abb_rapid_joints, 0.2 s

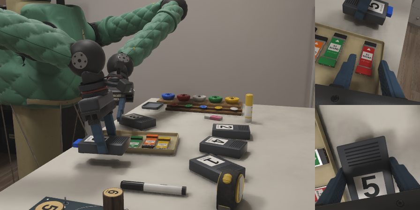R joints -18 108 2 100 -76 59 0, 684 -699 52, 21 4 -98, 19 -98 0, 69. L joints 106 -13 -111 91 53 -25 -114, 604 -540 71, 23 -76 -60, -96 -29 0, 39. Torso joints 496. Camera 1099 -1408 336, -36 90 -23, 93 37 0
T_ROB_R: MoveAbsJ [-18.2,108.3,2.5,100.1,-75.5,58.7,0.0], vmax, fine, tool0;
T_ROB_R: g_MoveTo 69.4;
T_ROB_L: MoveAbsJ [106.0,-13.0,-110.9,91.0,53.2,-24.5,-114.3], vmax, fine, tool0;
T_ROB_L: g_MoveTo 38.9;
Set_torso [496.3];

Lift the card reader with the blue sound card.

T_ROB_R: MoveAbsJ [-19.4,110.7,3.2,101.9,-75.4,58.0,5.8], vmax, fine, tool0;
T_ROB_R: g_MoveTo 58.4;
T_ROB_L: MoveAbsJ [106.9,-12.9,-107.8,92.6,51.7,-34.4,-107.1], vmax, fine, tool0;
T_ROB_L: g_MoveTo 53.8;
